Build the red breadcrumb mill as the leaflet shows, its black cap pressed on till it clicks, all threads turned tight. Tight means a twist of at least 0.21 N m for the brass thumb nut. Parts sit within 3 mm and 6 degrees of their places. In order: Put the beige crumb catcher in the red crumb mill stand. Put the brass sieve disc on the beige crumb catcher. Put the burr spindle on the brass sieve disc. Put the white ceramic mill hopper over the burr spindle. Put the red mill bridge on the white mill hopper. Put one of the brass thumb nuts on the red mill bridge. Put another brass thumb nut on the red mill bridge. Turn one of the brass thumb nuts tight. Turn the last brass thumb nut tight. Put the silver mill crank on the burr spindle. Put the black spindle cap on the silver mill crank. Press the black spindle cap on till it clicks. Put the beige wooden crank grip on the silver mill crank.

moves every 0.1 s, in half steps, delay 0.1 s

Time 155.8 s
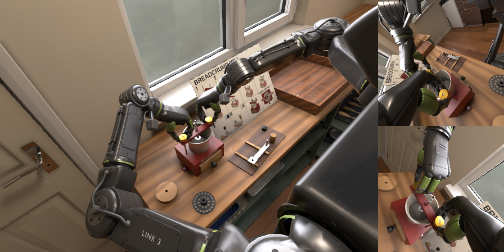C544 R501626390498600500409499542019t510529623i525562625m506564625r490543556l478542551e597571405 L477627372500600502407500464018t519470624i525434626m505440625r489457556l478458551e449598294

R502498500500514498500t515526490i496488495m499487494 L505496493500516500500
R502498500500516498500 L505496493498516500500t491477491m501507496
R502498498502516500500 L505496493498516500500
R501498496502514500500t514528489i497485495m500490496 L503494492500516500500
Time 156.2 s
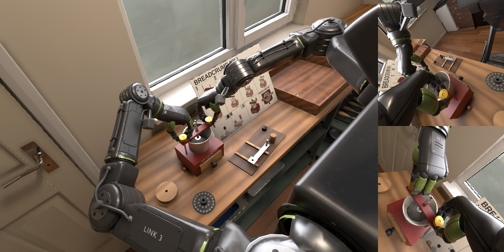C544 R502626391499600500414500551019t512529624i524564625m505562624r490543556l478542551e595571405 L477627372500600501404500474018t519470624i524434626m505440625r489457556l478458551e450597296

R499498496500514500500t514529488i497484494 L504494490500516500500
R499496496500514500500 L504494490500516500500t490476491i498516495m501507497
R501498496500514500500 L506494491498516500500
R500498498500496500500 L501498496500494500500
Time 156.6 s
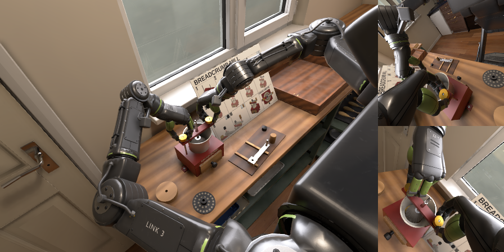C544 R502626391499600500419499559019t514529624i524564625m505562624r490543556l478542551e593570405 L477627372500600502401500483018t518470624i524434626m505440625r489457556l478458551e451597298

Lt490476490
Rt506528489
hold
Rt504527489i497484494
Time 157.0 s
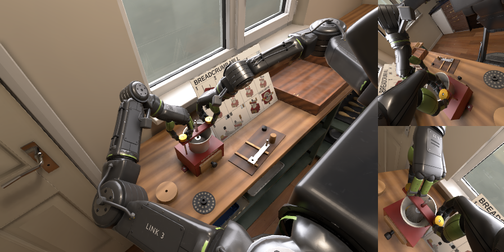C544 R502626390499600500418499557018t519530624i524564625m505562624r490543556l478542551e594571405 L477627372500600502402501479018t516470624i525434626m505440625r489457556l478458551e451597298

R500496498502506500500
R500496498502518500500
R500496498500526500500
R500496500500528500500t504527489i496484494
